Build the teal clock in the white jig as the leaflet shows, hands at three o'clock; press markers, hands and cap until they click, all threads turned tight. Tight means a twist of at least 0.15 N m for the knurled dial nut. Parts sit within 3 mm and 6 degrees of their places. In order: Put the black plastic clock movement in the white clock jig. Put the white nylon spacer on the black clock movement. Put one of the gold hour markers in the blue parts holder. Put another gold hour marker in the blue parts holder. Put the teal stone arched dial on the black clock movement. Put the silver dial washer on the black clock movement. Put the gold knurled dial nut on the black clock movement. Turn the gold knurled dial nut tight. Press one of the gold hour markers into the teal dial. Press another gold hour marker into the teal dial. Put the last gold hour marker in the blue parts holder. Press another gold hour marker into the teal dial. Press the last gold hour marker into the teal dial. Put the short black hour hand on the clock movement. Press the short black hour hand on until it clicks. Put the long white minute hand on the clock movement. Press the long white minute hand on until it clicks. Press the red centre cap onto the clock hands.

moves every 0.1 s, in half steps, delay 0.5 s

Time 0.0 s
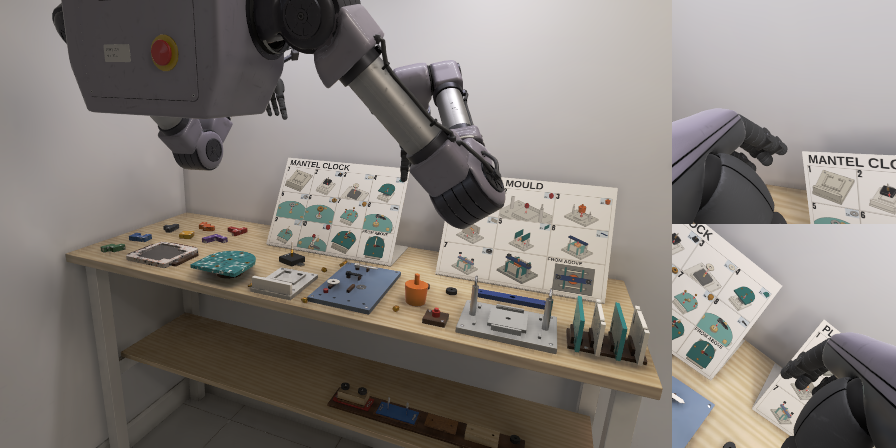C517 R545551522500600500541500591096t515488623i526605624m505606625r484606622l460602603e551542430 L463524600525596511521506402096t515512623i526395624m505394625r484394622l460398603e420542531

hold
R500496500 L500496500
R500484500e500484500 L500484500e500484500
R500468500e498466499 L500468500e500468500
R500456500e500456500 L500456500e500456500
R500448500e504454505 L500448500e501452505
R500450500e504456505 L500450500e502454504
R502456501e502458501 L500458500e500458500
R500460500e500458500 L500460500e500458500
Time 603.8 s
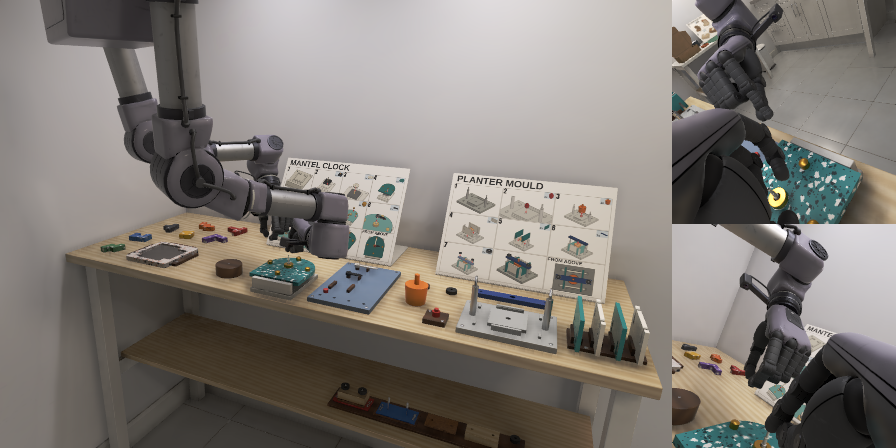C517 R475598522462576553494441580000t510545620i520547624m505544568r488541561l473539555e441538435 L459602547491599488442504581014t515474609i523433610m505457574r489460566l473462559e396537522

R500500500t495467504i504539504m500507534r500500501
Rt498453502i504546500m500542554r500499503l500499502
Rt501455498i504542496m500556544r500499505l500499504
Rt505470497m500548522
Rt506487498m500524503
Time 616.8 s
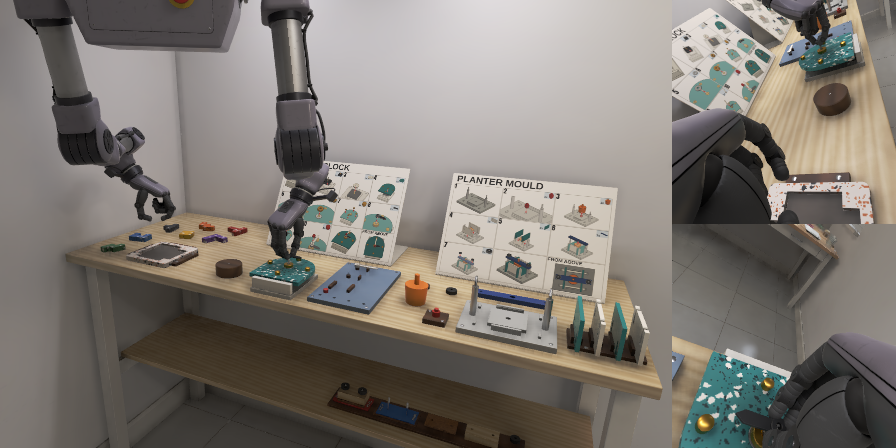C517 R472610542501600500431501428008t516535624i521558625m505556626r488543556l472541550e482535488 L374602581506599486401504489014t515474609i523433610m505457574r489460566l473462559e365537513

hold
Rt499507499i500495499
R500502500500496500500t500505499i500496499m500497499l500499501
R500504500500492500500t500504499i500497499m500498499r500499502l500499502
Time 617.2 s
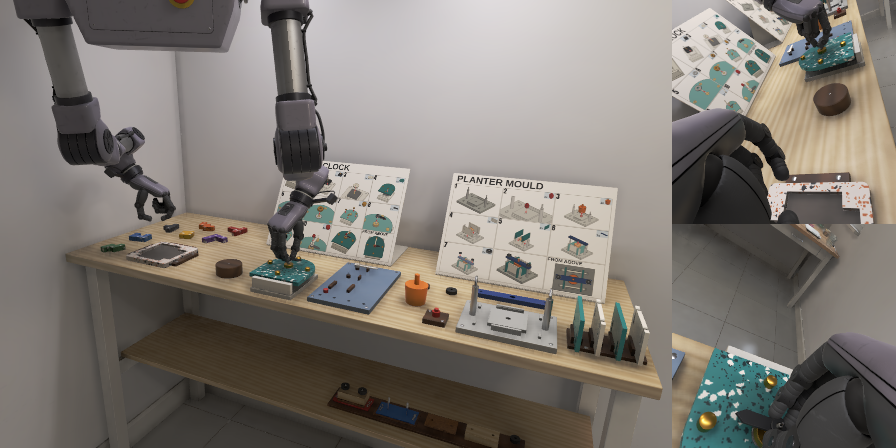C517 R472612542501600500431501428008t516535624i521558625m505556626r488543556l472541550e482535488 L374602581506599486401504489014t515474609i523433610m505457574r489460566l473462559e365537513

R500506500500490500500t500503499r500499503l500499503
R502506501500492500500r500499503l500499503
Rt500503499m500498499r500499503
R500500500500498500500l500499502
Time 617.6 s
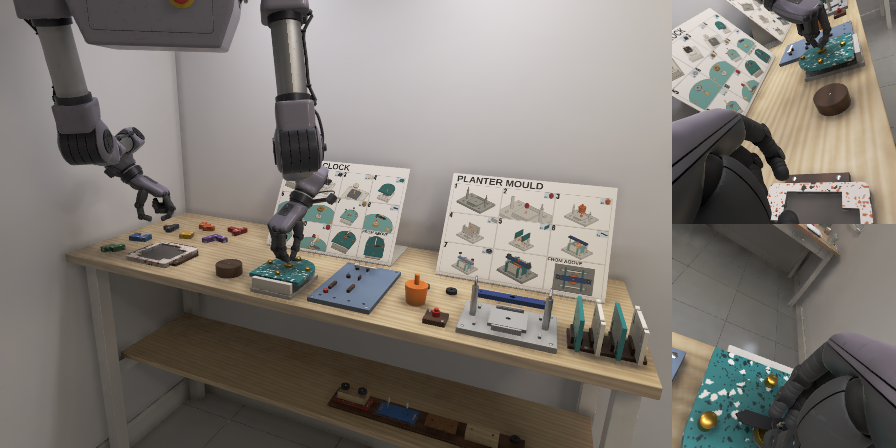C517 R472612542502600501431502427008t515535624i521558625m505557626r488543556l472540550e482535488 L374602581506599486401504489014t515474609i523433610m505457574r489460566l473462559e365537513

R500500500t500502499i500498499m500499499r500499502
Ri500498500m500499500
Rt500501500i500499500r500500499
Rt500500501i500501500m500500501l500500499
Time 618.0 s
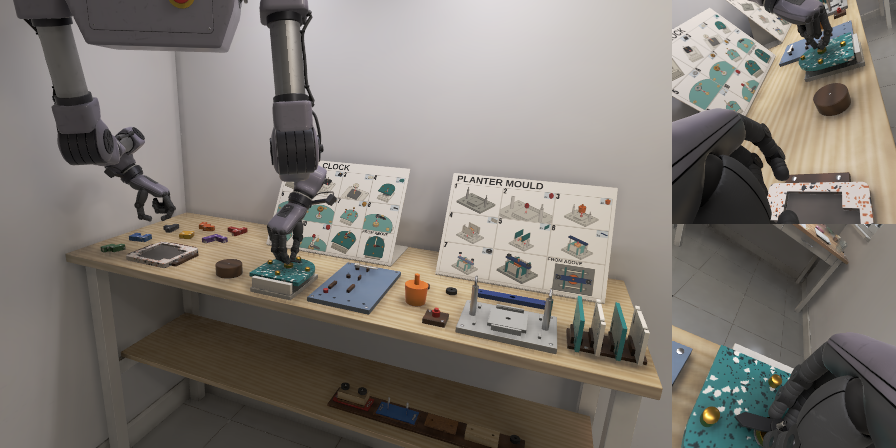C517 R472613542502600500435501424009t515534624i521558625m505557626r488542559l473539554e480536489 L374602581506599486401504489014t515474609i523433610m505457574r489460566l473462559e365537513

Rt500499500m500501500
Ri500501500
Rt500499499i500501500m500502499
Rt500497500i500503500m500504500
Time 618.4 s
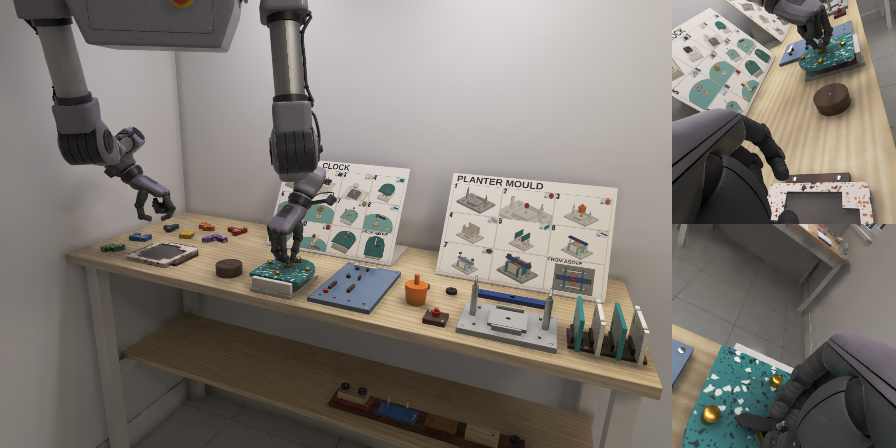C517 R472613542502600501436501423010t515533625i521559626m505558626r488541560l473538555e480536489 L374602581506599486401504489014t515474609i523433610m505457574r489460566l473462559e365537513

Rt500494500i501506500m500509499r500500502l500500502
Rt500496500m500507500r500499504l500500503
Rm500504500r500499505l500499504
Ri500501500
Rr500500502l500500502
Rm500499500r500500501
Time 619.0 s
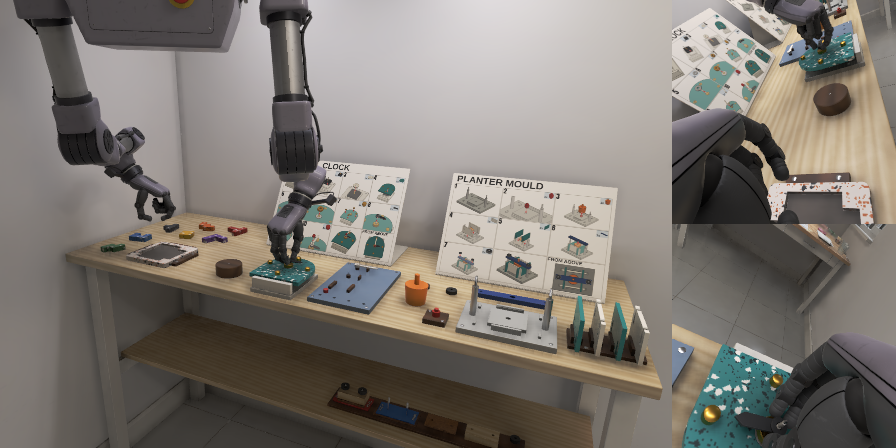C517 R472613542502600501436502423017t515530624i522563625m505562626r488541560l473538554e480536489 L374602581506599486401504489014t515474609i523433610m505457574r489460566l473462559e365537513

Rr500500501l500500501
hold
hold
R502494501
R502488501499500502500
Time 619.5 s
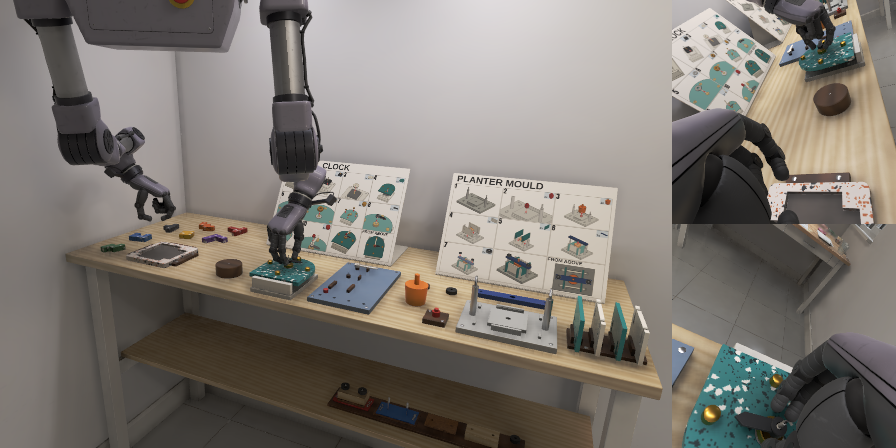C517 R472613542502600501436502423023t515528624i522566625m505566626r489540566l473538559e480536489 L374602581506599486401504489014t515474609i523433610m505457574r489460566l473462559e365537513

R503484499
R503486499499500502500
R502492501
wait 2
Rt500501500i500498500m500498500
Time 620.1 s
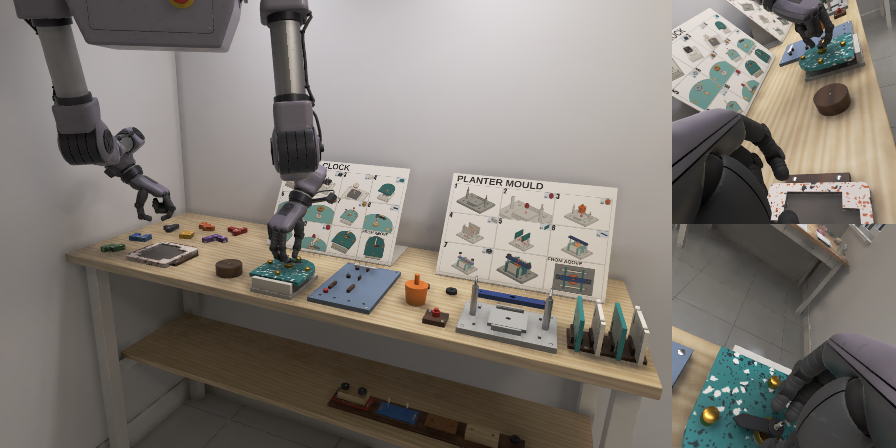C517 R472611542501600500436501423023t515528624i522566625m505566626r489540566l473538559e481535489 L374602581506599486401504489014t515474609i523433610m505457574r489460566l473462559e365537513

Rt500504501i500495500m500494500
hold
Rt500504500i499494500m500494500
Rt500506500i499494500m500495500
Rt500505498i500498499m500497499
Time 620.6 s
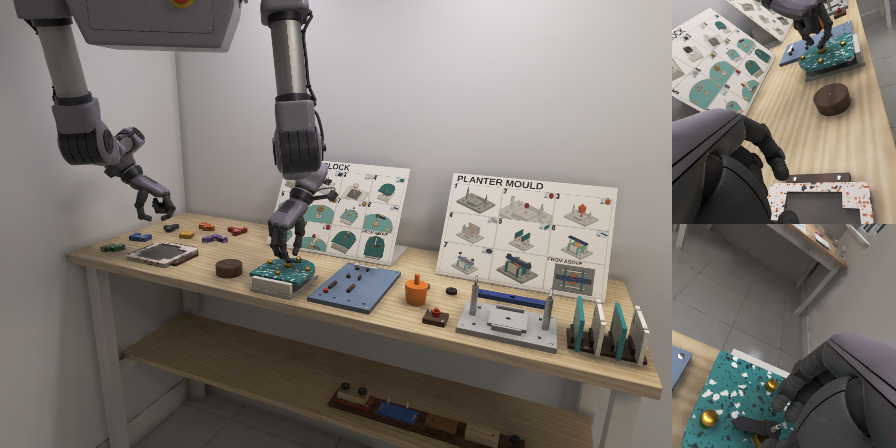C517 R472610542501600500436500423023t515528624i522566625m505565626r489540566l473538559e482535489 L374602581506599486401504489014t515474609i523433610m505457574r489460566l473462559e365537513

Rt501515495i499494497m500493496r500500498l500500498
Rt500502500i500499500m500499500r500500501l500500501
Rt500504499i500497500m500498499r500500499l500500499
Rt501509496i500494498m500495498r500500498l500501498
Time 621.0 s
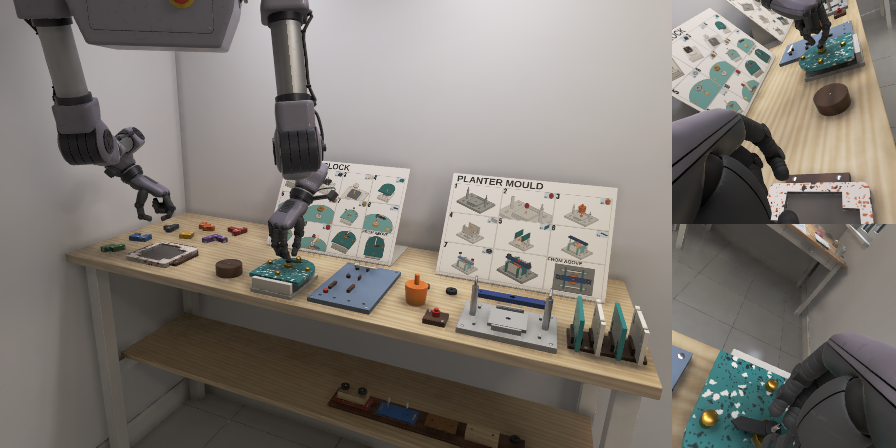C517 R472610542501600500436500423011t515533625i521559626m505558626r489540566l473538559e482535489 L374602581506599486401504489014t515474609i523433610m505457574r489460566l473462559e365537513

Rt500497501i500501500m500502501r500500501l500500501
R499502497t500500501i500499500m500500501r500500501l500500501
R499506497t500497501i500501500m500502501r500500499l500500499
R499508497t500503499i500498500m500499499
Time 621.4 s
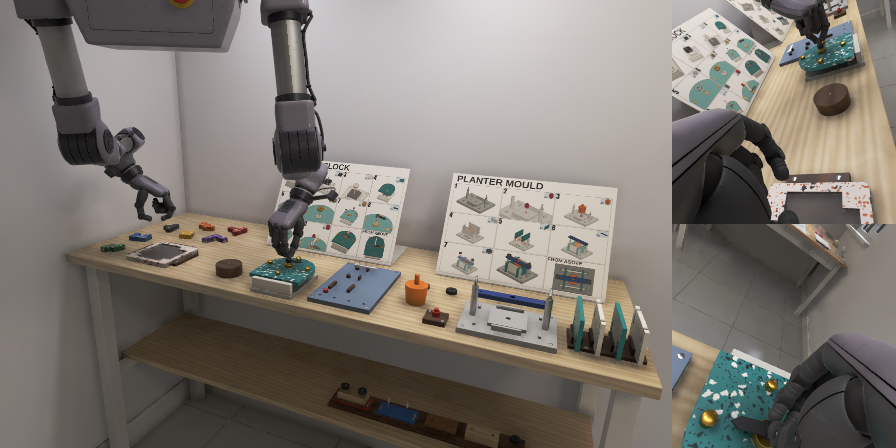C517 R472610542501600500436500423000t515540623i521556625m505554624r489540566l473537559e482535489 L374602581506599486401504489014t515474609i523433610m505457574r489460566l473462559e365537513

R501508498t500496501i500502501m500502501r500500501l500500501
Rt500496502
Rt500495502m500503502
Rt500498501m500504502
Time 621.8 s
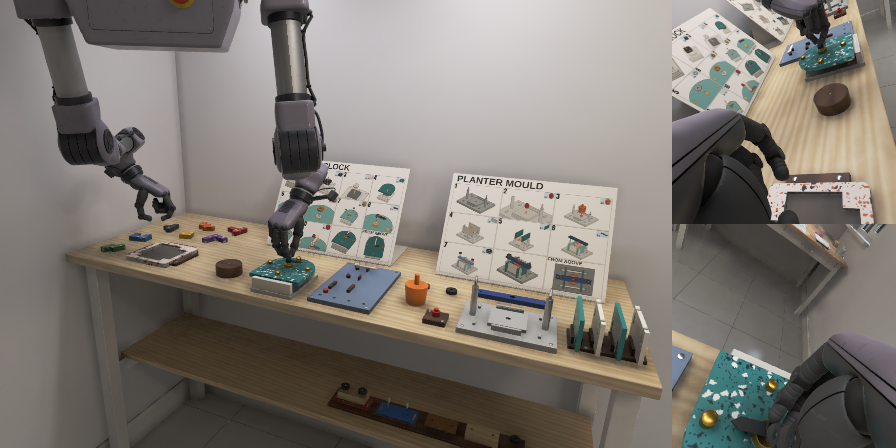C517 R472610542501600500436500423000t515541623i521554624m505554625r489540565l473538559e481535489 L374602581506599486401504489014t515474609i523433610m505457574r489460566l473462559e365537513

Rt500501500m500505503
hold
R500504500500504500500m500506503
R500504500500508500500m500506503
